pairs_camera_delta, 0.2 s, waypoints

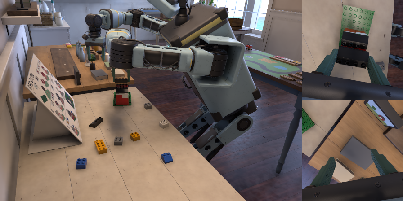R -322 -253 1369, -3 90 43, -98 -11 16, 77. L -153 -111 1202, -2 90 44, 100 -1 7, 62. Base. Camera 561, 3 -90 -44

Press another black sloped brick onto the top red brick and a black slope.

R: position x=+0 y=+0 z=-1 | L: position x=-1 y=+3 z=+7 rotation rx=+0.1 ry=-0.9 rz=-0.3 grip=-10 | base forward=+0 left=+0 turn_left=+0.0
